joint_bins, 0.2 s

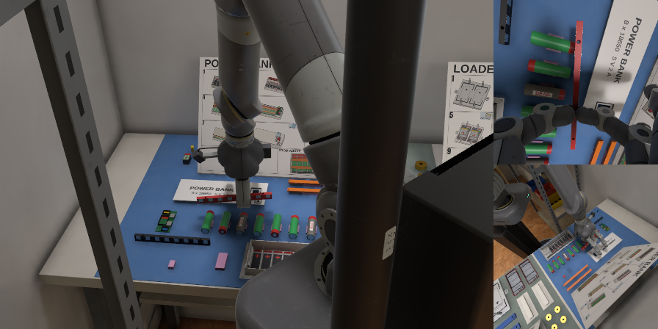R joints 4 36 -11 120 8 16 7, 547 -134 62, 16 -10 -98, 81 -56 19, 0, tips 0 -13 158, 30 100 174, 0 10 160, -30 100 174. Torso joints 819. Base. Camera -302 449 860, 67 -47 -57, -60 -79 -5

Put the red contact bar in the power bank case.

124 122 119 143 138 118 145 0 128 128 128 128 128 128 128 128 128 128 128 128 128 128 128 128
